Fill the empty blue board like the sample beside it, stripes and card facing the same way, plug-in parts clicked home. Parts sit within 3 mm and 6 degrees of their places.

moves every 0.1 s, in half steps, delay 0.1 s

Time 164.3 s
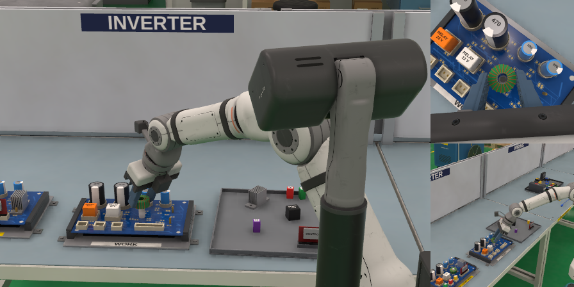C522 R457678597468586539577499564037e534599507

R502510499
R502510499
R500510500
R500512500
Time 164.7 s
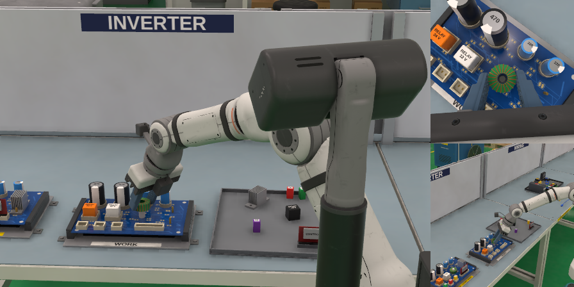C522 R457680597468586538577500564037e534599507

R500518500
R500520500
R500518500
R502514499
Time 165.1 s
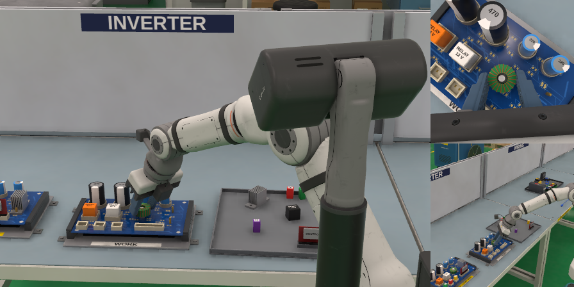C522 R457683597468586538577500564037e533600508

R502508499
hold
hold
R500502500499500498510
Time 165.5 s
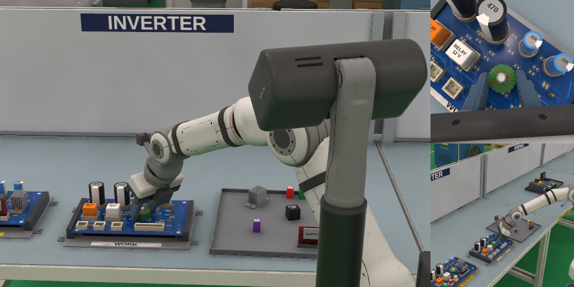C522 R457685597467586539577500564037e533600508

R500502500499500498504
hold
hold
hold
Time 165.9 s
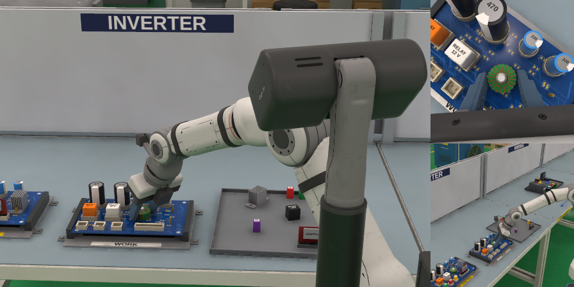C522 R457685597468587538576500564041e533601508

hold
R504490495
R510476490
R526454485500502500500
R540442484500506500500
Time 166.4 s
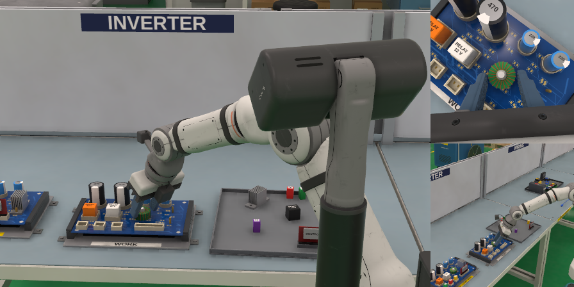C522 R459682596468587538577500564041e534599507

R554454497500520500500
R560474512500532500493
R559490522500538500500
R556492525501538502500
